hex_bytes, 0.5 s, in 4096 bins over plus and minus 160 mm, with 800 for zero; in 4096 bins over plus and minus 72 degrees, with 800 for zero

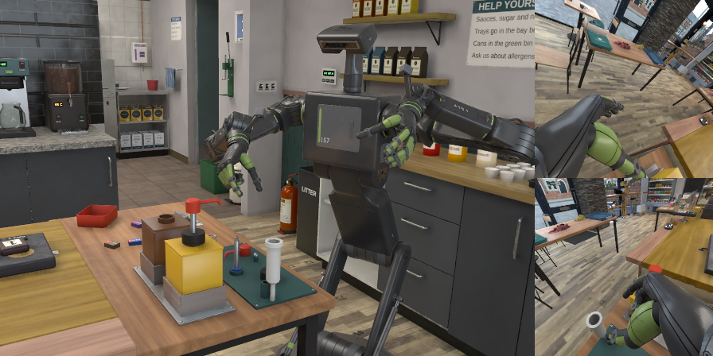R -40 338 1229, 47 78 -41, -65 -1 -76, 37, tips 15 11 125, 15 83 125, 6 43 74, -10 40 66, -21 39 60. L 253 200 1148, -86 45 -25, -37 -21 91, 96, tips 15 12 123, 21 -106 124, 4 -106 125, -13 -107 122, -28 -104 102. Base. Camera 613, 1 24 97, 100 -2 0

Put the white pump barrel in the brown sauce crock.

7CC848BDD800800800950800800800800800800800800800800800800800800800800800800800800800000800800800800800800800800800800800800800800800800800800
